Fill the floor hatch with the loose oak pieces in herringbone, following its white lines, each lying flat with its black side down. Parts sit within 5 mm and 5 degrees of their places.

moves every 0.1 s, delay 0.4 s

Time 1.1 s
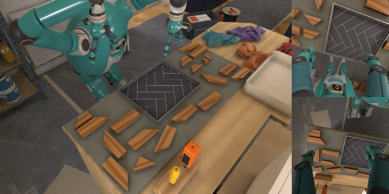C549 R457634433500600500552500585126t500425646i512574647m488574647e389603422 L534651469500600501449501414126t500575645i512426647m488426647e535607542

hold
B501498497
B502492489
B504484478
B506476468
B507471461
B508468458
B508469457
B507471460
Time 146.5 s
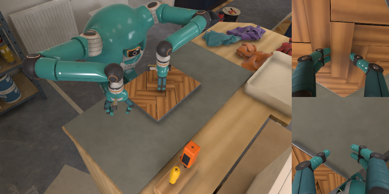C549 R472687394500600501400500500053t500465646i512534647m488534647e398628402 L522697448500600505499495600044t500531645i512470646m488470647e572633501

Lt500490497i500508498m500508498
L500500500t500496500i500503500m500503500
Lt500501500i500499500m500499500
Lt500502500i500498500m500498500
Lt500503500i500496500m500496500
hold
Lt500502500i500498500m500498500
hold
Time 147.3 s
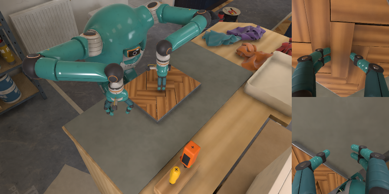C549 R472687394500600501400500500053t500465646i512534647m488534647e398628402 L522697448500600502499498600047t500533646i512469647m488469647e573633502

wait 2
L500494500
L500487500e500491503
L501478501e499485505
L503471503
L507471507500500500500
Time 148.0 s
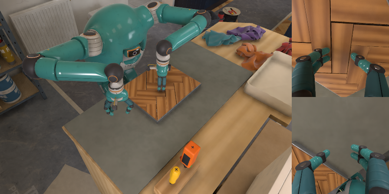C549 R472687394500600501400500500053t500465646i512534647m488534647e398628402 L521697448500600502499498600053t500535646i512466647m488466647e573633502

L511474511
L516482517
L521487522
L528492527e520496533
L532496532e522497540
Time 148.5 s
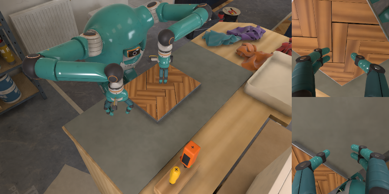C549 R472687394500600501400500500053t500465646i512534647m488534647e398628402 L524684450500600501499499600053t500535646i512466647m488466647e573626505

L534498535
L535498536
L536497536
L537497536e513502550
L536497537e509501552
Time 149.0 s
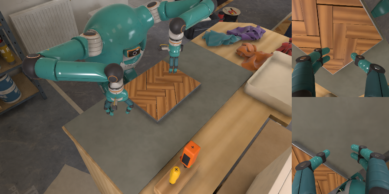C549 R472687394500600501400500500053t500465646i512534647m488534647e398628402 L536679463500600501499499600053t500535646i512466647m488466647e582623521

L535497536e505502550
L533498533e502504545
L529498528e500504539
L521498520e498501527
L512499513
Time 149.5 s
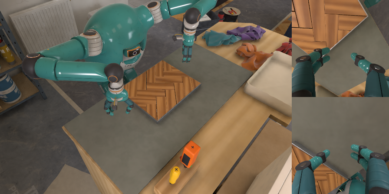C549 R472687394500600501400500500053t500465646i512534647m488534647e398628402 L557677485499600501499499600053t500535646i512466647m488466647e590625548

L506499506
hold
hold
hold
hold
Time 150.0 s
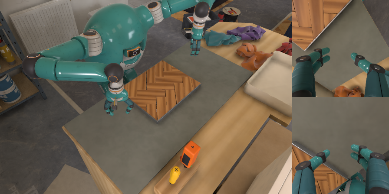C549 R472687394500600501400500500053t500465646i512534647m488534647e398628402 L568676497499600501499499600053t500535646i512466647m488466647e590626567

hold
hold
hold
hold
hold
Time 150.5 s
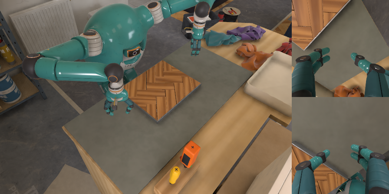C549 R472687394500600501400500500053t500465646i512534647m488534647e398628402 L569676497499600501499499600053t500535646i512466647m488466647e590626567

hold
hold
hold
